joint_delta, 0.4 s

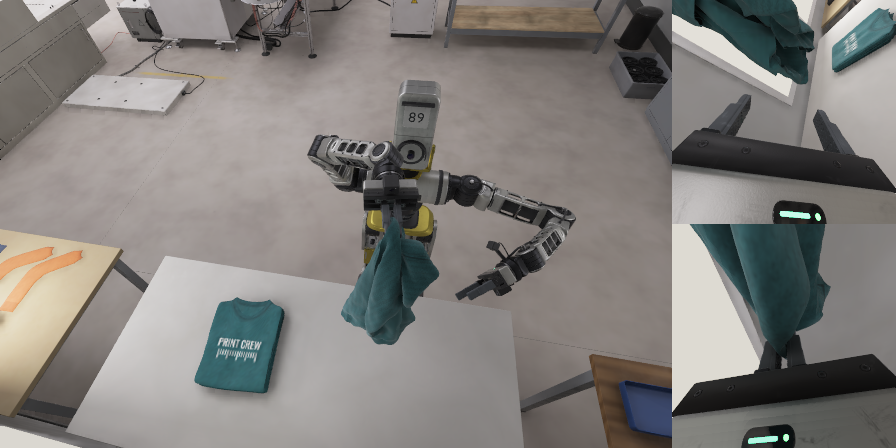R joints 152 10 -107 59 -99 50 -126, 556 -22 840, 98 18 0, -18 98 0, 8. L joints 82 76 -62 112 -53 33 -98, 493 196 497, 59 -79 -16, -39 -10 -92, 88. Torso joints 485. Base. Camera 940 -22 1391, -57 -17 -81, -20 98 -6

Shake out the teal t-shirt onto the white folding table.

R500502499505498498503496 L520490478485564500611500 T501 B500500500
